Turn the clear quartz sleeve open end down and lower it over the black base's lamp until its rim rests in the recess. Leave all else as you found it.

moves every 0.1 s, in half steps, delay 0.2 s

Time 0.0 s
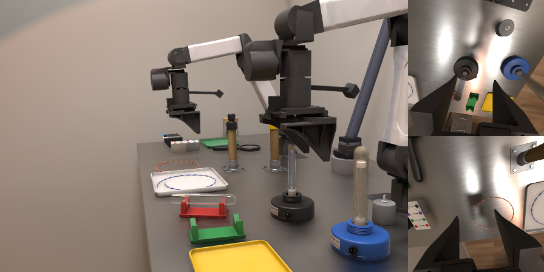C509 R492546561501600499520499402075 L555541425500600501521501402075

hold
L491486504500504504500
L474466511498508512500
L452444518496512521500
L430428522495516527500
L407426526495518531500
L392438525496518529500
L379464525496516525500
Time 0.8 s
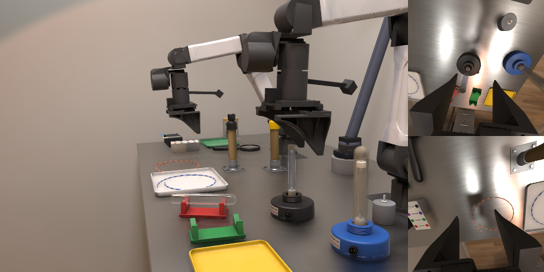C509 R492546561501600499520499402075 L550536427493600500517501401075

L362486527499516524477
L341508528497518528500
L322528529499518533500
L311544530498520538500
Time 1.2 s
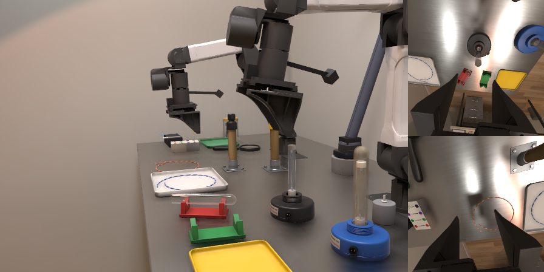C509 R492546561501600499520499402075 L537529430481598500509502400062

L308558531499524540500
L313568529500528543500
L324576530500536547500
L359580523500538543500
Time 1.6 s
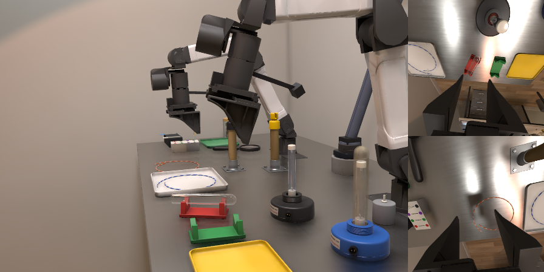C509 R492546561501600499520499402075 L517534434472596502502502400052

L409582511499534531500
L459584501498526517500
L490576493499520506500
L502560492499512502500
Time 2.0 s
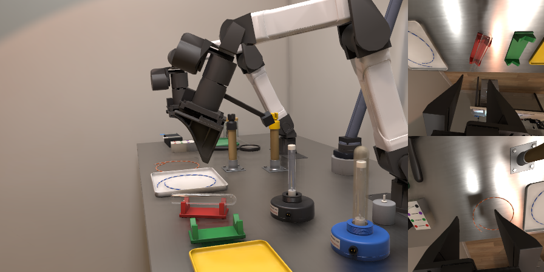C509 R492546561501600499520499402075 L499543437457590506489501401052

L503540495
L498524495
hold
hold
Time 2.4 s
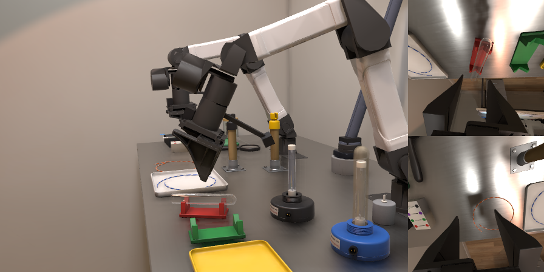C509 R492546561501600499520499402075 L499552436457590508483500402052

L496504495501502503500
hold
hold
L486522497502504505500
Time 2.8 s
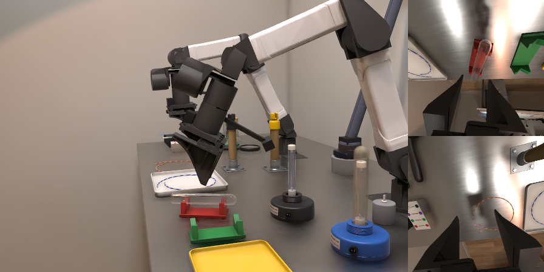C509 R492546561501600499520499402075 L499554436457590508482500402052

L477542497502506510500
L481566497
L492584498501504503500
L501588498501504498500
L504580497
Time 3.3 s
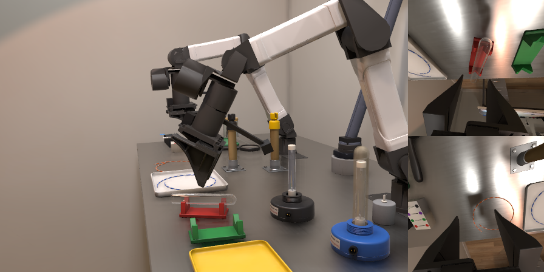C509 R492546561501600499520499402075 L498555436455589509481500402052

L502562496501502498500
L499544497501502498500
hold
L495522497
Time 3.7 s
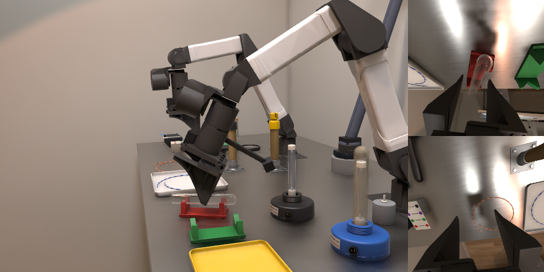C509 R492546561501600499520499402075 L499565436456589509480500402052

hold
L499518497501502498468
hold
hold
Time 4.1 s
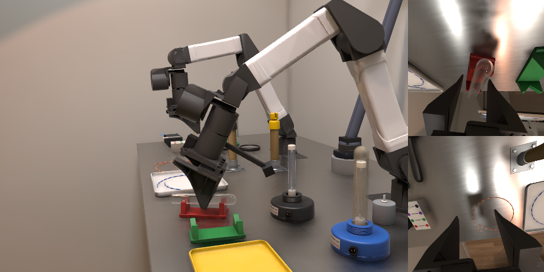C509 R492546561501600499520499402075 L499567436456589509480500402052

hold
hold
hold
L504496497
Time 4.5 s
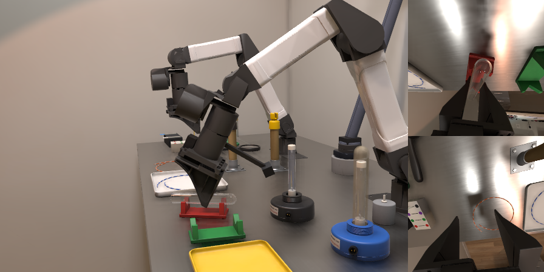C509 R492546561501600499520499402075 L498567436456589509480500402022

L502472496499504497500
L495446493485516494500
L489422490470530493500
L487408486453544491500
L493414483438554488500
L517432484430562479500
L541450481424564472500
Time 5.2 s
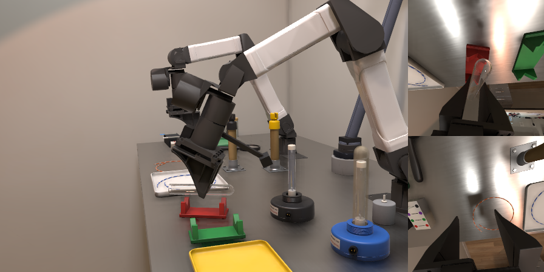C509 R492546561501600499520499402075 L496559435456589506474493404022

L556454471420564467500
L563446465418564466500
L566430465418564471500
L566410465418566475500
